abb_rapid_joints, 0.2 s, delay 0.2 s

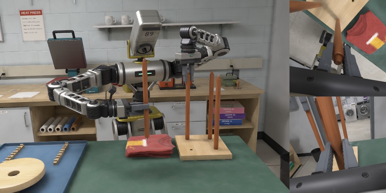R joints 79 57 -88 90 0 52 -98, 493 -116 249, 9 100 0, 100 -9 0, 19. L joints 121 32 -90 93 118 -105 -105, 405 117 326, 0 0 -100, 17 -99 0, 19. Torso joints 381. Base. Camera 1479 -404 553, -93 27 -25, 29 96 -3
T_ROB_R: MoveAbsJ [79.4,57.4,-87.6,90.1,-0.5,52.2,-98.3], vmax, fine, tool0;
T_ROB_R: g_MoveTo 18.9;
T_ROB_L: MoveAbsJ [121.3,31.7,-89.5,93.3,118.4,-104.6,-104.9], vmax, fine, tool0;
T_ROB_L: g_MoveTo 19.2;
Set_torso [381.4];
Set_base [0.0,0.0,0.0];

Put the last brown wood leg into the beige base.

T_ROB_R: MoveAbsJ [79.6,57.4,-87.6,90.2,-0.5,52.2,-98.2], vmax, fine, tool0;
T_ROB_R: g_MoveTo 0.0;
T_ROB_L: MoveAbsJ [119.2,31.6,-86.8,93.5,116.8,-106.1,-152.6], vmax, fine, tool0;
T_ROB_L: g_MoveTo 34.2;
Set_torso [380.5];
